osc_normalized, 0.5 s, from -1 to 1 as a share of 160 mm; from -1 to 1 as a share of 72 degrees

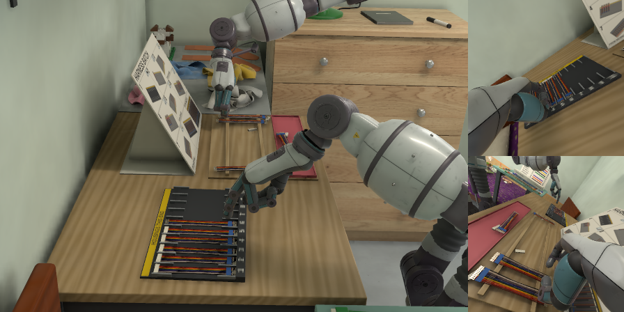R 604 -466 38, 0 5 -100, 11 99 5, 11, tips 24 36 133, 26 80 135, 9 54 93. L 512 199 77, -2 1 -100, -100 -2 2, 0, tips 44 -96 117, 40 -136 150, 7 -50 81. Base. Camera 594 1237 697, -1 -91 -42, -100 0 3

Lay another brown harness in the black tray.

[-0.030, 0.014, -0.118, 0.000, 0.000, 0.000, 0.82, 0.000, 0.000, 0.000, 0.000, 0.000, 0.000, 0.000, 0.000, 0.000, 0.000, 0.000, 0.000, 0.000, 0.000, 0.000, 1.00, 0.000, 0.000, 0.000, 0.000, 0.000, 0.000, 0.000, 0.000, 0.000, 0.000, 0.000, 0.000]
